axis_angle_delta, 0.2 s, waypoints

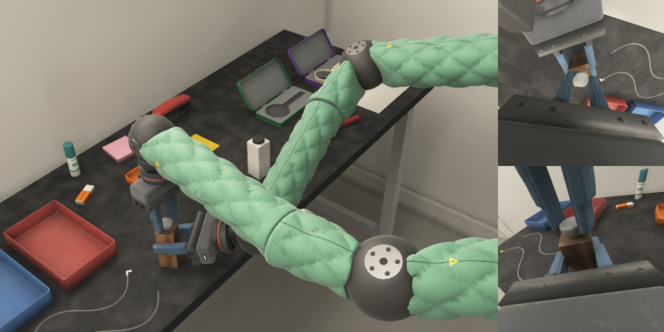R 940 -283 62, 95 -24 -22, -24 -97 0, 40. L 928 -279 121, 0 1 -100, 70 71 1, 29. Camera 823 632 986, -6 -77 -63, -99 10 -3

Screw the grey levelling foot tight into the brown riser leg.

right position: 0.0 0.1 0.0; rotation: 0.06 -0.94 0.35 0.4; gripper: 3.0
left position: 0.0 -0.1 0.0; rotation: -0.01 0.01 -1.00 28.0; gripper: 0.0
